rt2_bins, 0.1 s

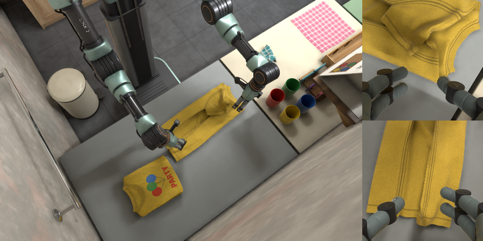R 549 -145 92, -4 37 -93, 95 31 8, 46, tips 0 -32 146, 12 31 147, -12 31 147. L 576 184 101, -6 -20 -98, -36 92 -17, 38, tips 0 28 145, 12 -27 147, -12 -27 146. Base. Camera 813 -303 1197, -27 19 -94, 56 83 1

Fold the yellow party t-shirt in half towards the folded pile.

0 129 129 128 130 127 130 161 128 128 128 128 128 128 128 128 128 129 128 127 130 124 103 178 128 128 128 128 128 128 128 128 128 128 128 128
